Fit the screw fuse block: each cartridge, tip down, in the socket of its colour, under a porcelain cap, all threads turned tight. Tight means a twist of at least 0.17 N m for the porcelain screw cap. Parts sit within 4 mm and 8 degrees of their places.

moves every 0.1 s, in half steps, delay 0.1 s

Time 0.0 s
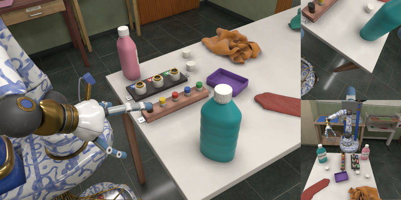C541 R472608360558564550562504422142t500418647i571541647m429541647e393541392

hold
R500494500
R500482500e500482500
R500466500e502464501
R500454500e500456500
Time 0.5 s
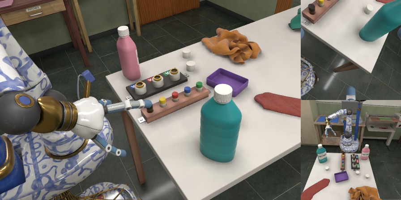C541 R472604360558564550562504422142t500418647i571541647m429541647e393537393

R500448500e496458501
R500450500e496458499
R500456500e500458500
R500460500e500458500
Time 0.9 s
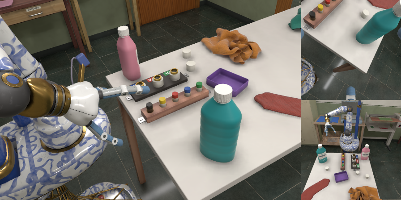C541 R472594360558564550562504422142t500418647i571541647m429541647e392528393

R500462500e502458499
R500472500e507458498
hold
hold
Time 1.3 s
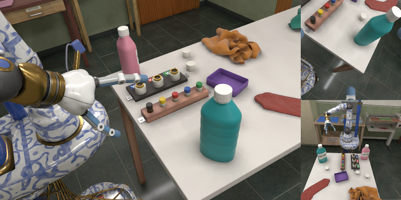C541 R472588360558564550562504422142t500418647i571541647m429541647e393520392

hold
hold
hold
R502500501
R506502514494490500500
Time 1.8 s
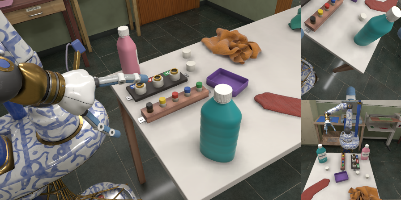C541 R472588360558564550562504422142t500418647i571541647m429541647e393521392

R517504541482472503500
R531504572469450506500
R539504601455428504500
R541502624442410498500
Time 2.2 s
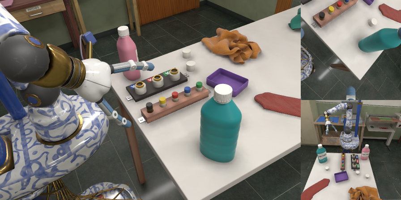C541 R477590374538577551585492448142t500418647i571541647m429541647e393521392

R536494640434398489500
R530484653431390478500
R523472655434392470500
R510462651440398464500
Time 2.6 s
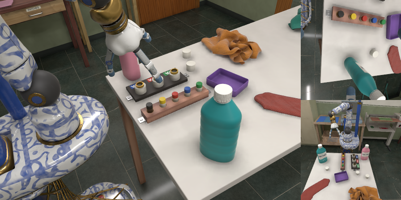C541 R483587404518594527591473532142t500418647i571541647m429541647e391521392

R499458639451410463500
R490460618464428466500
R488470584478450475500
R493484546489474486500
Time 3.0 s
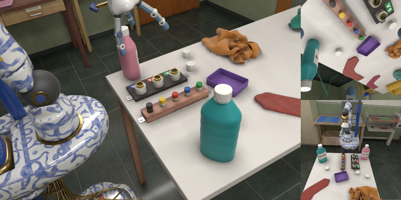C541 R483579428530595512553473581142t500418647i571541647m429541647e388522390

R497494516
hold
R501500498502500501500
hold
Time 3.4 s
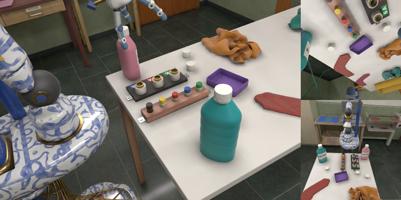C541 R482579430532594512549473583142t500418647i571541647m429541647e388522390

R504506499t500504500i496498500m504498500
R516518503499500502500t500510500i491495500m509495500
R529532507498500506500t500512500i490494500m510494500
R541544510497500510500t500510500i491495500m509495500
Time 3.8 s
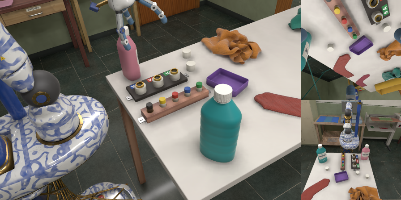C541 R485582431530595511550474583129t500427647i563536647m437536647e392521392

R545552511497500510500t500507500i491495500m509495500
R545554509497500510500t500505500i491495500m509495500
R545552509496500507500t500505500i491495500m509495500
R547554510495500509500t500506500i491495500m509495500
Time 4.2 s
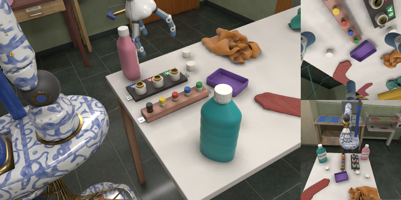C541 R495594433523597509551481584107t500436647i552530647m448530647e406520397

R545554511497500510500t500507500i491494500m509494500
R545556511497500510500t500508500i491494500m509494500
R543556510498500508500t500508500i490494500m510494500
R543558509498500508500t500508500i490494500m510494500
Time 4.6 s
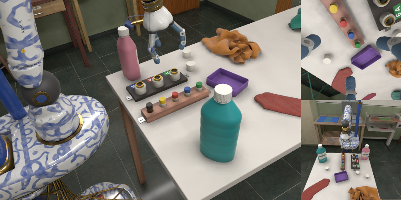C541 R504606435515599506552487584084t500445647i542524647m458524647e422521403

R541558508498502508500t500508500i489494500m511494500
R538558507495502509500t500508500i489494500m511494500
R535560508496500507500t500510500i489494500m511494500
R533562508498500508500t500512500i495497500m506497500
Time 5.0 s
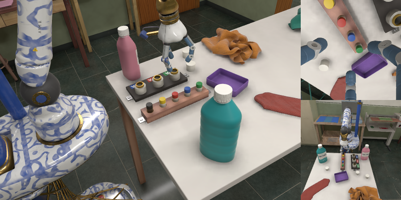C541 R512619437509600503553493584058t500455647i529517647m471517647e436526409

R529562507498500508500t500512499i495497499m505497499
R526564505497500510500t500513499i496498499m504498499
R519560506498500508500t500503499i495497498m505497498
R510550503498500506500t500510497i483491494m517491494
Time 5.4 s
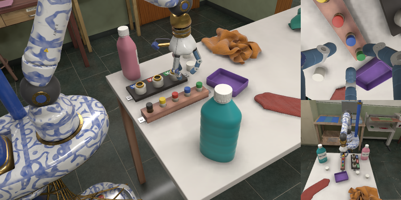C541 R518632438502600501554498584041t500469646i524514646m477513646e448532413

R504534501497500503500t500503500i499500500m500500501
R500516500i503502502m497502502
R500504500500500500500t500498501i505503502m495503502
R500500500t500501501i504502502m496502501
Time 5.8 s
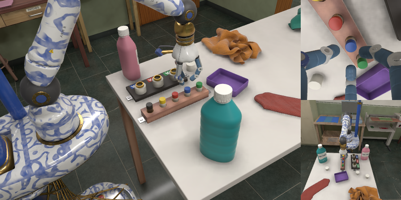C541 R518637439500600500554500584035t500472646i521513646m479512646e451534414

Rm498501500
hold
Ri501500500
R500504500
R502520499
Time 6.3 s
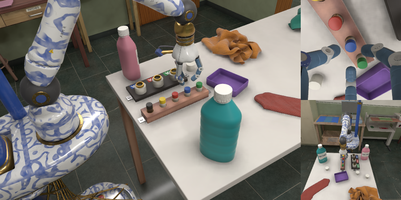C541 R518637439500600500554500584037t500473647i523513647m477513646e451535415

R504534499
R504544499
R502546499
R502536499500500500500
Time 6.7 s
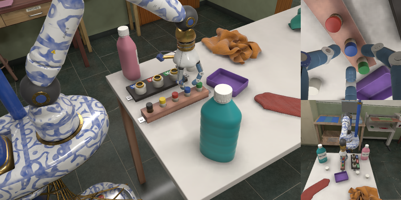C541 R519645438500600500554500584037t500473647i523513647m477513646e455538416

R500524500
R500512500
hold
R500500500
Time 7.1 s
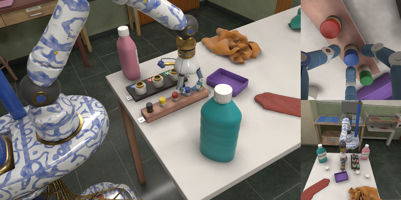C541 R519649438500600500554500584037t500473647i523513647m477513646e457539416

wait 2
R500502500t500505500i496498500m503498500
R500504500t500510500i495497500m508495500
Rt500505500m509495500
Rt500505500i495497500m504498500
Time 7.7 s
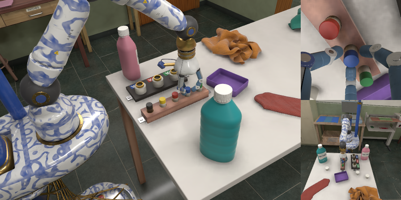C541 R519650438500600500554500584025t500481647i519511647m483510647e457539416

Rt500503500i495497500m503498500
Rt500504498i495498498m504498498
Rt500507497i492496496m508495496
R500498500t500508496i491495494m510494494
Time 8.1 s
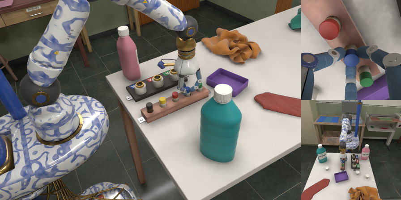C541 R519650438500600500554500584020t500483646i516510647m485509646e457539416

R500484500t500507497i492495495m509495495
R500464500
R493442502
R481430507501500498500m508495496
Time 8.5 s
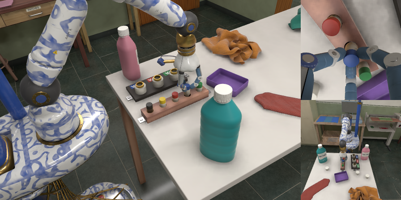C541 R519643439500600500554500584019t500483646i516509646m485509646e454536415

R449438516502500492500
R419456526505500491500t500508497i491495496m510494496
R401478531504500493500t500509496i490494495m511494494
R396494534503500497500t500510495i488493494m512493493
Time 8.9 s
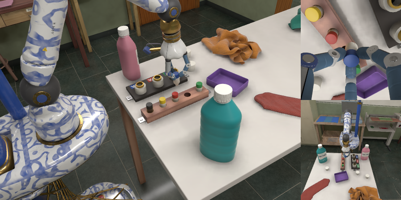C541 R504633444506600503554494584019t500483646i516509646m485509646e438527412

R398500537499500502500
R399500537498500508500
R404500534497500510500t500509496
R414502529495500509500
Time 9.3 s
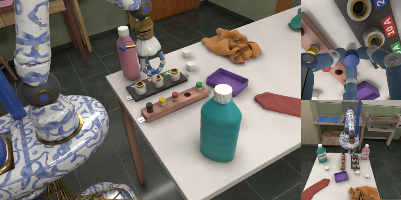C541 R483633451504600502554496584019t500483646i516509646m486509646e427523411

R435504523495500509500
R458508517
R481506509499500504500t500508496i490495495m510494495
R493502502t500506497i492496496m508495496
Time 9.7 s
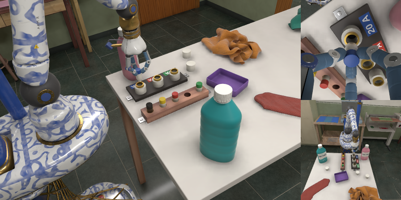C541 R473635455500600500554500584019t500483646i516509646m486509646e424523412

hold
hold
R502518499
R502534499
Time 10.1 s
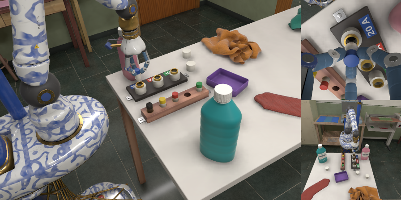C541 R472636455500600500554501584019t500483646i516509646m485509646e425523412

R502538501
R502532501t500508497i491495496m509494495
R500528500t500506497i492496497m508495496
R500524500
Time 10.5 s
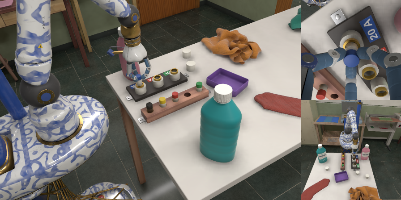C541 R473643455500600499554501584019t500483646i516509646m485509646e429525415

R501522498
R501520498
R500512500
hold
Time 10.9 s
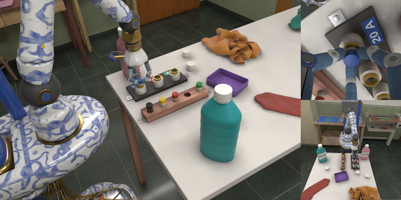C541 R473647455500600499554501584019t500483646i516509646m485509646e432526417

hold
Rt500505498i494497497m506496497
R500496500t500502499i498499499m502499499
Rt500499500i501500500m499500500
Rt500499500i501501500m499501500
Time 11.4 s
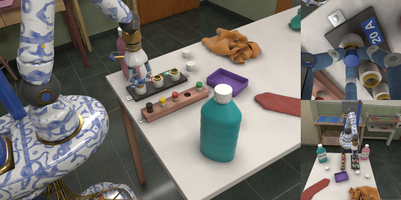C541 R473647455500600500554501584020t500482646i517510646m485509646e431526417

Rt500498500i502501500m499501500
R500496500t500498500i502501500m498501500
R500482500t500494500i505503500m495503500
R505466497t500494500m494503500
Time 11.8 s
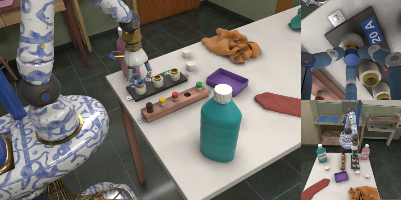C541 R473646455500600499554501584025t500480646i519511646m483510646e430525416

R523458484
R547458468502500499500t500497500
R567474455
R580490448501500498500
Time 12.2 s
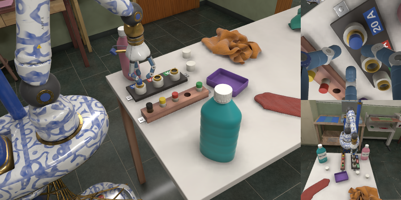C541 R480638450500600501554499584036t500474646i523513646m478513646e429524412

R584500448
R585502446
R583508445
R577518450498500499500
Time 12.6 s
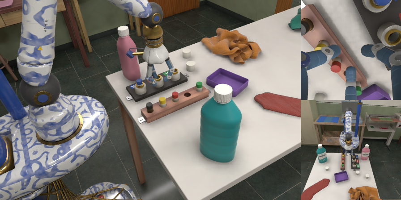C541 R497638439500600501554499584037t500473646i523513646m477513646e439527411

R554536464
R531548480498502499500
R510544493
R502532499
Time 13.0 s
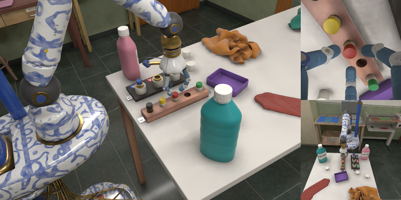C541 R507646432499600500554501584037t500473646i523513646m477513646e448532412

R498518499
hold
R500502500
hold
